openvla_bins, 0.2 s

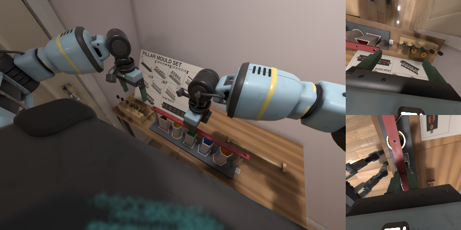R 85 51 483, 0 63 78, 55 -65 52, 20. L -174 -98 539, 0 63 78, -83 -43 35, 110. Base. Head 28 51. Camera 551, 0 -63 -77

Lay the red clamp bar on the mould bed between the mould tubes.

128 129 130 128 128 128 21 128 128 128 128 128 128 255 128 128 128 128 128
